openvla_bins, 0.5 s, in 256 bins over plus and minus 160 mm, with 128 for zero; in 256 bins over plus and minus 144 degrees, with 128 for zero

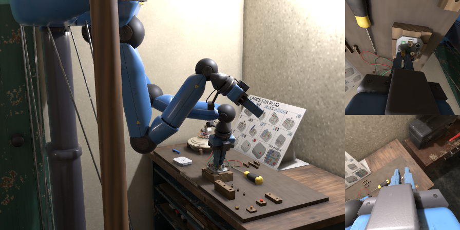R 285 -11 1305, 78 61 13, -1 23 -97, 14. L 189 191 1604, -7 88 46, -94 10 -34, 11. Base. Camera 638, -2 -97 -23

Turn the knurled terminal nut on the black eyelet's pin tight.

128 128 128 128 128 128 39 128 128 128 128 128 128 70 128 128 128
